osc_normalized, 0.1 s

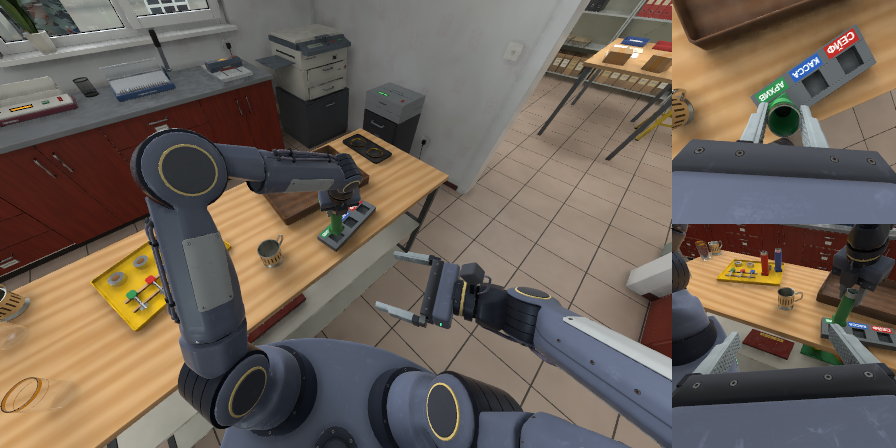R 270 -76 242, 31 88 -36, 95 -29 12, 110. L 527 80 153, 32 12 -94, 36 -93 0, 38. Base. Camera 48 10 685, 62 9 -78, 15 -99 0

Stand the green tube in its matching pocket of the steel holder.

[-0.002, 0.000, 0.000, 0.000, 0.000, 0.000, -1.00, -0.002, 0.002, -0.008, 0.000, 0.000, 0.000, 0.99, 0.000, 0.000, 0.000]
